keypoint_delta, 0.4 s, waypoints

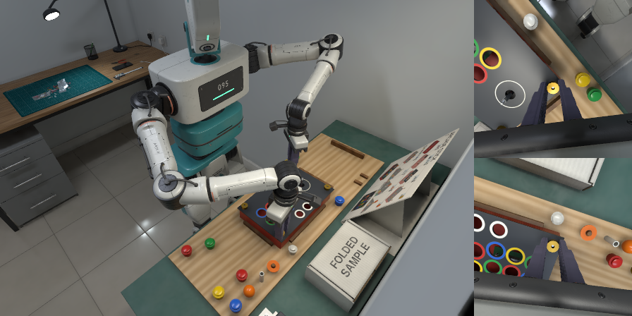R 110 794 523, 0 100 0, -58 0 -81, 22. L 187 794 830, -1 100 0, -19 0 98, 23. Base. Camera 1681, -3 67 74, 100 4 0

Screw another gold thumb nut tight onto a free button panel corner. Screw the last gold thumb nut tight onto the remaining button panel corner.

R499499500507500468488500534 L501499500532500484472500516 B500500500
